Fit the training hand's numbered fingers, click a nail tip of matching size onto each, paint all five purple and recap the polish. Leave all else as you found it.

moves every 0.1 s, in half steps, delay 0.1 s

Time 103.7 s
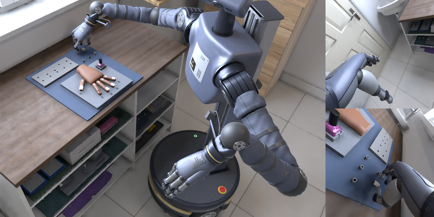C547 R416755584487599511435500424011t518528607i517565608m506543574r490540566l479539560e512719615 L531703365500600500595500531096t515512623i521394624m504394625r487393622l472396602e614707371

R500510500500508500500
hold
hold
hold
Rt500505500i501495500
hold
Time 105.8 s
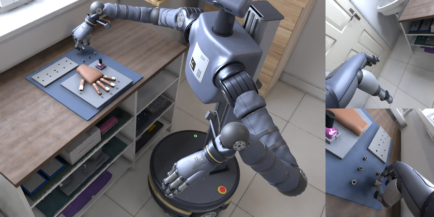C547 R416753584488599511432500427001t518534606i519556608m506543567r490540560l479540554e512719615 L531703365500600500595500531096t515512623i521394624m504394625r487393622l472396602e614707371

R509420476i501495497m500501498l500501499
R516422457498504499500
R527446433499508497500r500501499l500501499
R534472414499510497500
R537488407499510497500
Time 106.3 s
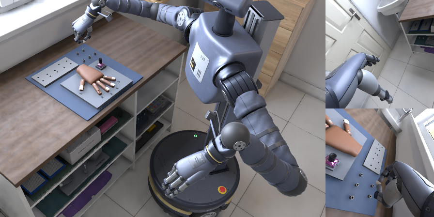C547 R421736572489599512428500430001t518534606i519556608m506544565r490542558l478541552e510713617 L531703365500600500595500531096t515512623i521394624m504394625r487393622l472396602e614707371

R538498405499510497500
R539500403499510497500
R539500403497510496500
R536500404496510498500
R536500404498510499500
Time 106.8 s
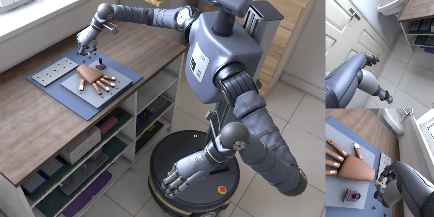C547 R431735545492599511422501438001t518534606i519556608m506544565r490542557l478541552e504717611 L531703365500600500595500531096t515512623i521394624m504394625r487393622l472396602e614707371

R539498403499510497500
R539498403499510497500
R538498405499510497500
R537504407499510497500
R536510409499510497500
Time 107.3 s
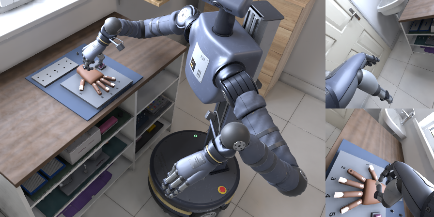C547 R442735519495599511416502446001t518534606i519556608m506544565r490542557l478541552e492726593 L531703365500600500595500531096t515512623i521394624m504394625r487393622l472396602e614707371

R530528421499508497500
R522552444
R514558469
R505542489
R501522498
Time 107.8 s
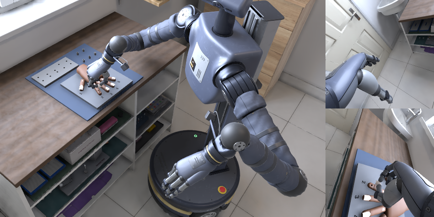C547 R448746503497599511414503449001t518534606i519556608m506544565r490542557l478541552e489734579 L531703365500600500595500531096t515512623i521394624m504394625r487393622l472396602e614707371

R499510502
hold
hold
hold
R502502501498504504500
R502508501497504507500
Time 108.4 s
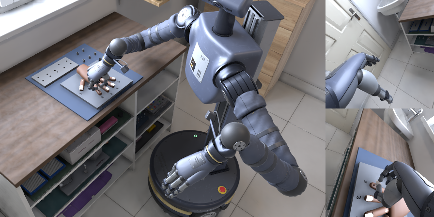C547 R448748503497599511414503449001t518534606i519556608m506544565r490542557l478541552e490735579 L531703365500600500595500531096t515512623i521394624m504394625r487393622l472396602e614707371

R502512501497504507500
R500514500497502505500
R500514500t501503498
R500514500
R500510500500502500500
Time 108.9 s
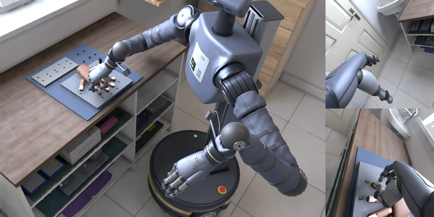C547 R448751503492599509412498452001t518534606i519556608m506544565r490542557l478541552e493737581 L531703365500600500595500531096t515512623i521394624m504394625r487393622l472396602e614707371

R499506502
hold
hold
R500504500
R500506500
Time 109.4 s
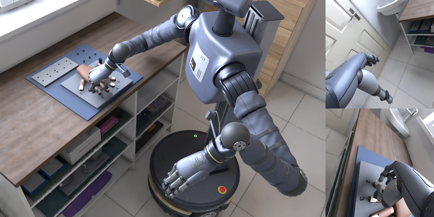C547 R448752503493599509412498452001t519534606i519556608m506544565r490542557l478541552e494737581 L531703365500600500595500531096t515512623i521394624m504394625r487393622l472396602e614707371

R499508502
R499510502
R499510502
R499512502
hold
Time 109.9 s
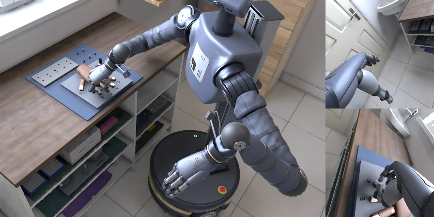C547 R448753503492599509412497452001t519534606i519556608m506544565r490542557l478541552e494738582 L531703365500600500595500531096t515512623i521394624m504394625r487393622l472396602e614707371

R500508500
R500504500
R500502500
R500500500
hold
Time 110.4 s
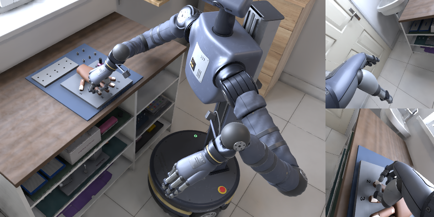C547 R448753503493599509412498453001t519534606i519556608m506544565r490542557l478541552e494738582 L531703365500600500595500531096t515512623i521394624m504394625r487393622l472396602e614707371

hold
Rt500502499i500498499
Rt500500499i500500499
Rt500498500i500502500
Rt500497501i500503500
Rt500495502i500504501
Rt499495500i499506500m500500502r500500502l500500502
Rt499495500m500499505l501498503
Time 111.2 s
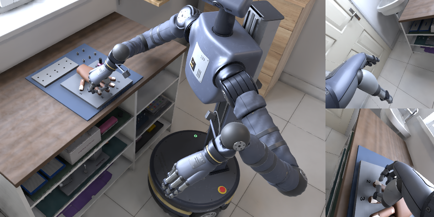C547 R448753503493599509412498452005t519531607i519559608m506544565r490542557l478541552e494738581 L531703365500600500595500531096t515512623i521394624m504394625r487393622l472396602e614707371

Rm500500506r500498506l501498503
R501498503t499496500m500500506r500499505l500499502
R501492503m500500504r500499505l500500502
R499486502m500500503r500500502l500500502
R500482500t500502500r500500502
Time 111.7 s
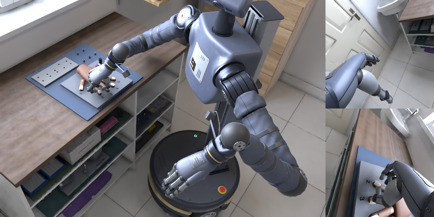C547 R448752503493599509412498452012t517526606i518564608m506544572r490540564l478539556e494737581 L531703365500600500595500531096t515512623i521394624m504394625r487393622l472396602e614707371

R500484500t500504500m500500501l500500502
R500492500
Rl500500502
hold
hold
R493500501498504499500t500504500i500495500
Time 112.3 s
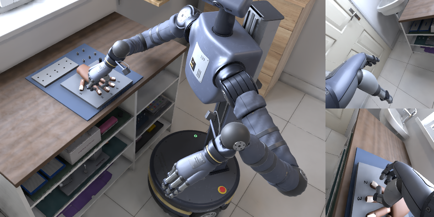C547 R448749503493599509412498452009t517530606i518564608m506544574r490540566l478539559e493737581 L531703365500600500595500531096t515512623i521394624m504394625r487393622l472396602e614707371

R482498505498510499500
R469498510496518498500i500495500
R456500513493526497500t500502500i500495500
R449502514491530496500t500502500i500495500
R447502515491532496500t500502500i501495500
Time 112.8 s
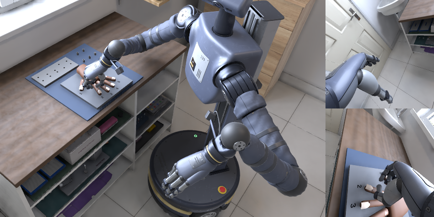C547 R442749505495600506407498464002t517534606i518558608m506544574r490540566l478539560e492737579 L531703365500600500595500531096t515512623i521394624m504394625r487393622l472396602e614707371

R448502516493532497500t500503500i501495500
R454500514493530497500t500503500
R466500511495522497500t500503500
R477500507498514499500t500504500i500498499
Rt500504500
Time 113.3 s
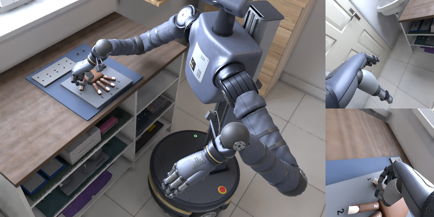C547 R429749508500600500400500491000t517538606i519552608m506544574r490540566l478539560e489737574 L531703365500600500595500531096t515512623i521394624m504394625r487393622l472396602e614707371

R497502501t500504500
R500508500t501502498i501497498m500500499r500500499l501500499
R500514500500502500500m500500497r500500497l501500498
R500518500500508500500l501500497
R502518501500516500500t500502499i500497499m500500497r500500497
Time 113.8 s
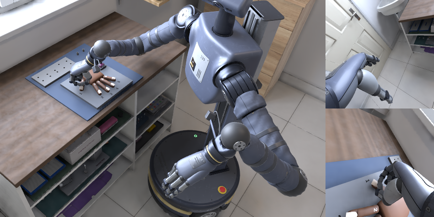C547 R428751509500600500400500494000t518540606i520551608m506544573r490540565l479539559e489737573 L531703365500600500595500531096t515512623i521394624m504394625r487393622l472396602e614707371

R503520499500520500500t500505498i500495498m500500498l500501498
R503528499501522498500t502512494i502488493m500500498r500501498
R502530501501518498500t504518488i504483488m500500497r500501497l500500498
R502526501501514498500t504519488i504483488m500500497l500500498
R503526499m500500497r499500497l500501498
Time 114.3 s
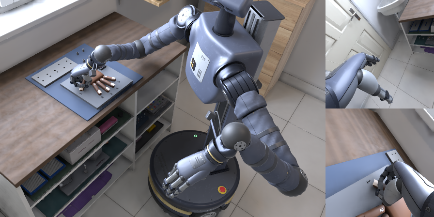C547 R427753509499600499401499511000t517540605i519551606m506544568r490541561l479540555e490740570 L531703365500600500595500531096t515512623i521394624m504394625r487393622l472396602e614707371

R503524499i504483489m500500497l500501498
R503516499502494496500r500501498l500501498
R503508499502488496500m500501498r500501498l500501498
R502506501501490498500m500501498
Rr500501499
